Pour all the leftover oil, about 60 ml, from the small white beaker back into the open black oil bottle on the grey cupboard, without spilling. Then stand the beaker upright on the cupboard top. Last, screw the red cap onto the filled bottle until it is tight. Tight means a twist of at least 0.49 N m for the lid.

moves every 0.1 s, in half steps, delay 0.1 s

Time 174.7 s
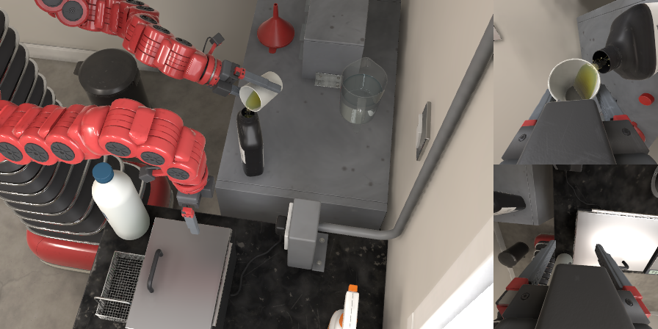C561 R460774368500600500483500402080e411708377 L499778444585553495449584518063e420763487

hold
L497496503503500497500
L497496503504500496500
L497494503
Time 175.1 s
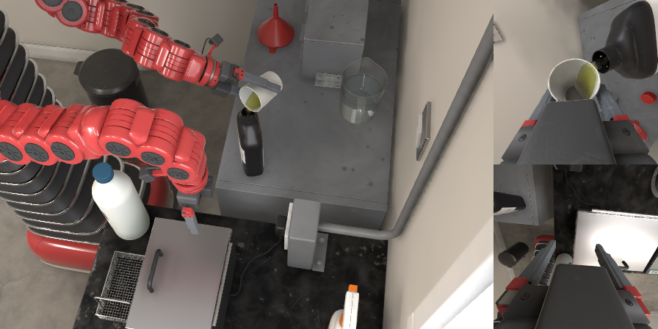C561 R460774368500600500483500402080e411708377 L499778444586551496450585519063e419764486

L499494501504500496500
L499494501504500496500
hold
L496496501504500496500
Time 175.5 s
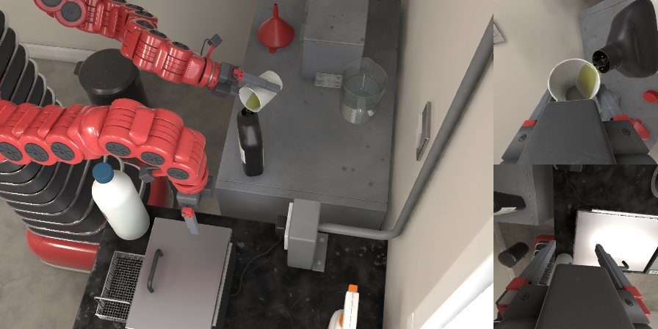C561 R460774368500600500482500402080e411708377 L499777444587549497452585522063e418764485

L496494501
L497494503504500496500
L497494503504500496500
L497494503504500496500
